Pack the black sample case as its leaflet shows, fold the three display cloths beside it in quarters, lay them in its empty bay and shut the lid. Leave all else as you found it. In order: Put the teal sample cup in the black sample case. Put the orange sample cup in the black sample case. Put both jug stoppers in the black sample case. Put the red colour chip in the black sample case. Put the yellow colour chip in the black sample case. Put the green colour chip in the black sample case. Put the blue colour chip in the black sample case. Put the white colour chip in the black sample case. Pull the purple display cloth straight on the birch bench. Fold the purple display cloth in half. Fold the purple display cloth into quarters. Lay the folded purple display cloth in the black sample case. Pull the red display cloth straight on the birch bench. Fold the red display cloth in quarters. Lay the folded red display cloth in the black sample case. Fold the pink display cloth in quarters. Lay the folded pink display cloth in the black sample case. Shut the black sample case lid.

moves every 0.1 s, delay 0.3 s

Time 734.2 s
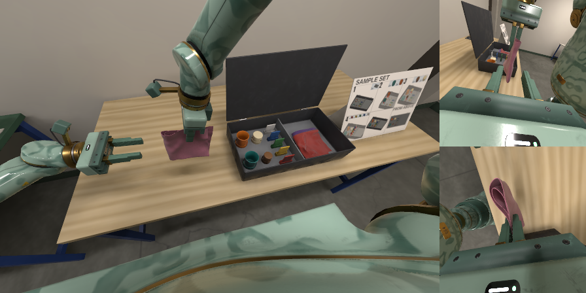C555 R478587316476597495479500598003e535481294 L444586308597511521521499402040e369564229 E486555

hold
hold
R503500501e505500503
R507500502e509500505
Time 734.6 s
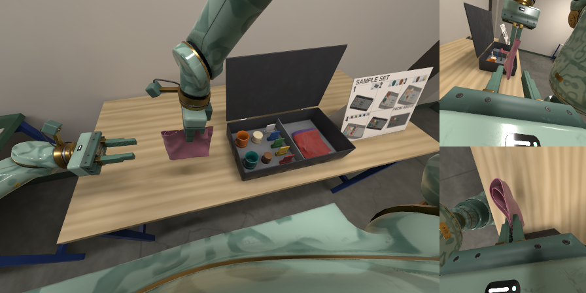C555 R478587316476597495479500598003e535481294 L442585308597511521521499402040e369563228 E486555

R514500504e515500507
R520500506501500499500e522500509
R527499508e530502512
R533499510501500499500e538503514
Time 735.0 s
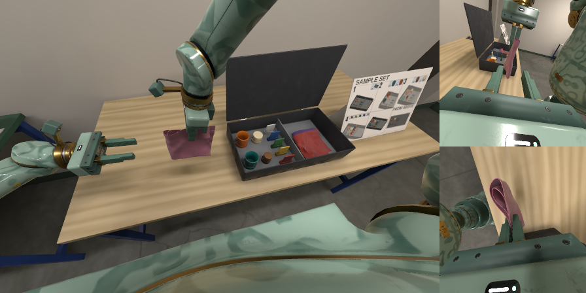C555 R481587317476597495479500598003e538481296 L442585308597510521521499402040e369563228 E486555

R538500512501500499500e544506514
R541500513e548509513
R542500513501500498500e551512510
R543499514e551514506
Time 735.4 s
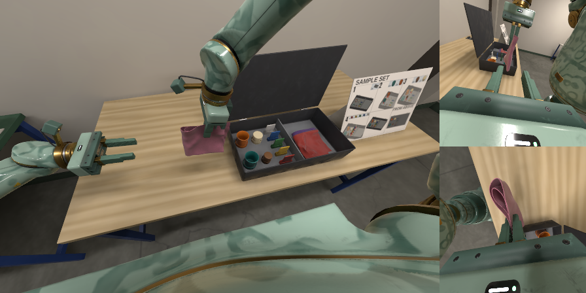C555 R495587322477597497479498598003e554483302 L442586308597510521521499402040e369563228 E486555

R543500514501501498500e550516503 L500500499
R542500514e549517500
R541500515502500499500e546519497
R541500517e544520494
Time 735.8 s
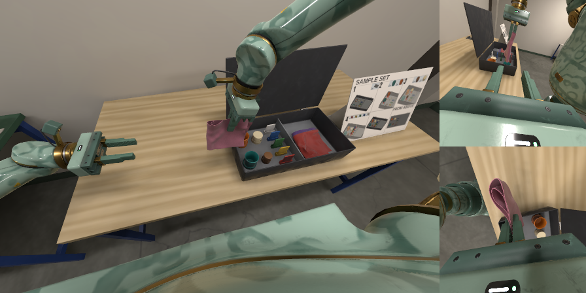C555 R513587328478598498479497598003e577489305 L442585308597511521521499402040e369563228 E486555

R541500518502500498500e540520492
R541500518502500498500e537520490
R540500518502500499500e536524489
R540500518502500499500e535529489
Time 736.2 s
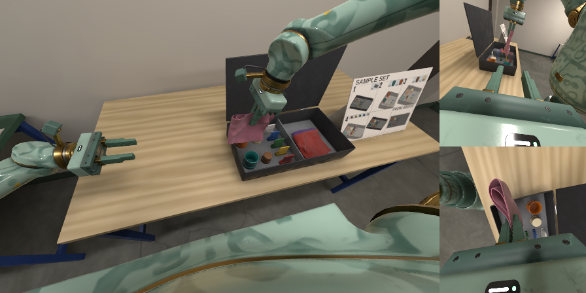C555 R531587335479598501479495598003e596498303 L442586308597511521521499402040e369563228 E486555

R541500519e531531489
R541500519502500499500e527530488
R540501519502500499500e523528488
R540500519502500499500e519526489
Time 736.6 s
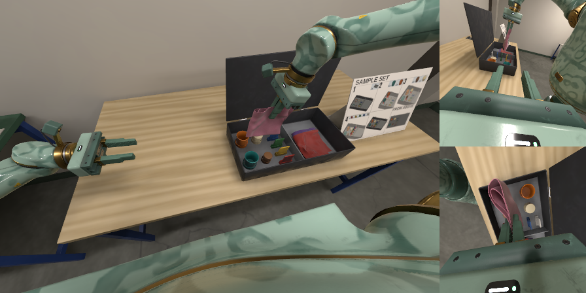C555 R548587343479598503479492598003e612510297 L442586308597511521521499402040e369563228 E486555

R540500519502500499500e516526490
R540500519502500499500e512523492
R540500518502500499500e509517493
R539500518502500499500e507511493
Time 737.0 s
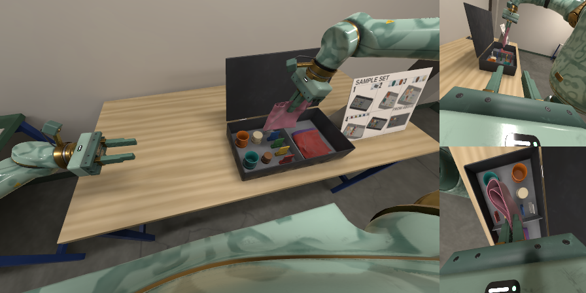C555 R565588351480598506480490597003e621522292 L442586308597511521521500402040e369563228 E486555

R537501518502500499500
R534503517502500499500
R531505516502500499500
R528507514502500499500
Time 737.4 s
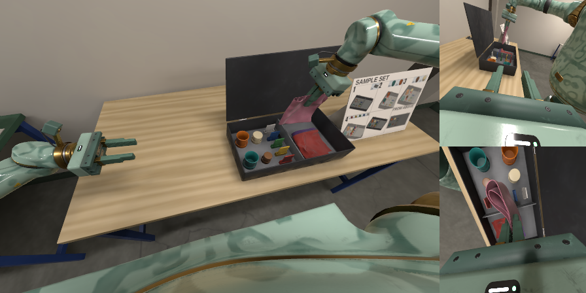C555 R582588359481598509479487597003e624527290 L442586308597511521521499402040e369563228 E486555

R523509512503500500500
R520510512503500500500
R519512511502500500500
R518512511502500500500
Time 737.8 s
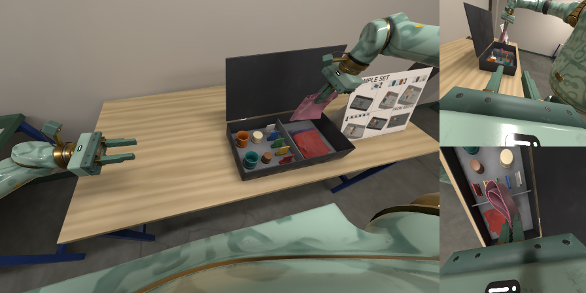C555 R595591365481598512479485597003e624529290 L442586308597511521521499402040e369563228 E486555

R517512510503500500500
R516513509
R515513509502500500500
R512513508502500501500
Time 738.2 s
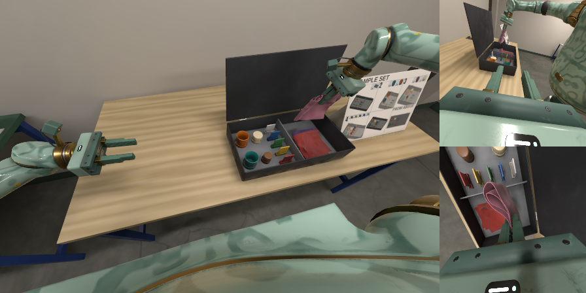C555 R603597370481597514479482596003e623531292 L442586308597511521521499402040e369563228 E486555

R510514507502500501500
R507515506502500500500
R504516504502500500500
R503516503502500500500
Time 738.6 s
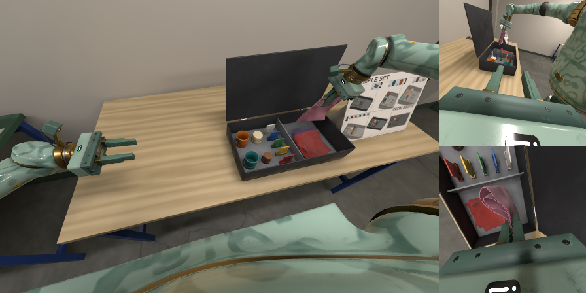C555 R608603374480597516480479596003e621533294 L442586308597511521521499402040e369563228 E486555

R502515502502500500500
R501514502
R500511502501500500500
R500508501501500500500
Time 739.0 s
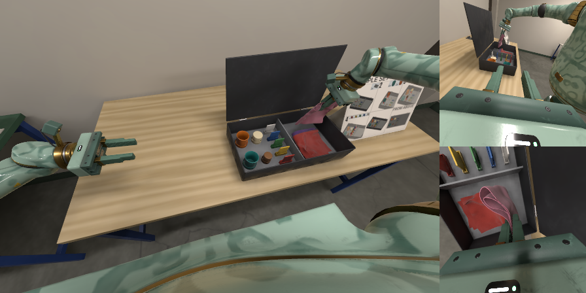C555 R610610375480596519480477595003e620536296 L442586308597511521521499402040e369563228 E486555

R500506500
R500503500
R500501500
hold
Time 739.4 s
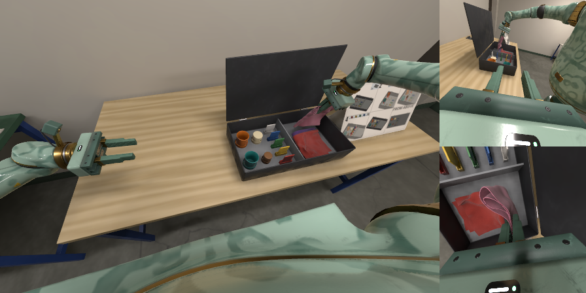C555 R610614376480596520479476595003e619538297 L442586308597511521521499402040e369563228 E486555

hold
hold
hold
hold
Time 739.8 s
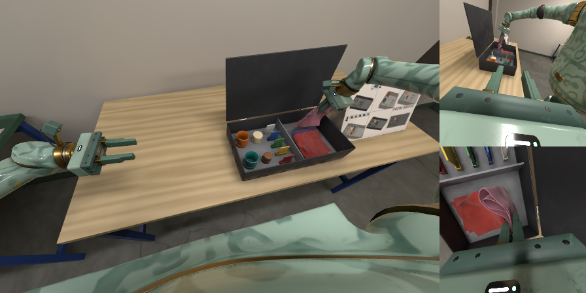C555 R610615376480596520480476595003e619538297 L442586308597511521521499402040e369563228 E486555

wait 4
R500501499
R501502498501500500500
R501504496
R501506495501500501500
R501508494501500501500
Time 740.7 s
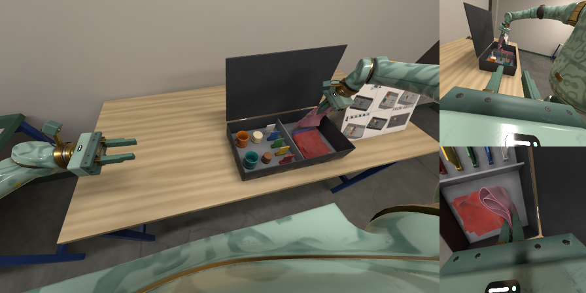C555 R610615376480596520480476595003e619539297 L442586308597511521521499402040e369563228 E486555

R501509492
R502510490501500500500
R502509490
R503508489
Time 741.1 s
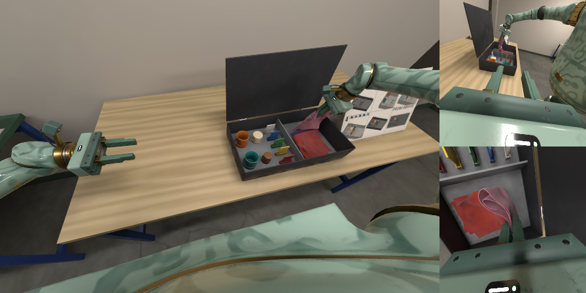C555 R610619373479596521480475595003e621540294 L442586308597511521521499402040e369563228 E486555

R503509488
R502509488
R502509488
R502509488
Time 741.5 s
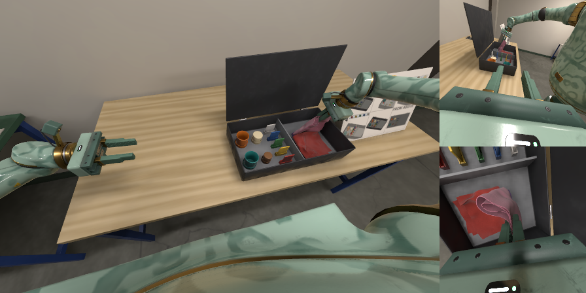C555 R611623369480595522480474594003e623541291 L442586308597511521521499402040e369563228 E486555

R503510489
R503510489
R502510490
R502510490
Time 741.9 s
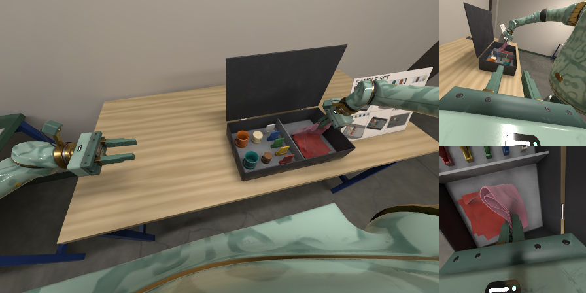C555 R612627364480595522480474594003e625542288 L442586308597511521521499402040e369563228 E486555

R502511489
R502511489
R502510490
R502510491e501499498
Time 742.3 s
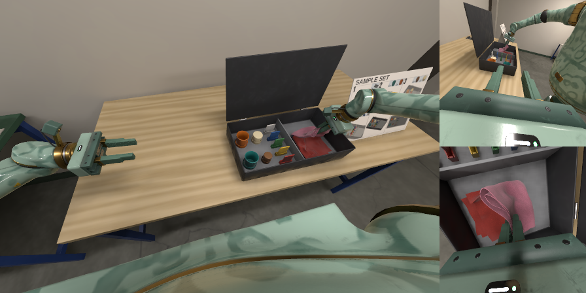C555 R613632360480595522480474594003e627543285 L442586308597511521521499402040e369563228 E486555

R502510492
R502509493
R502510492499500500500
R502509492
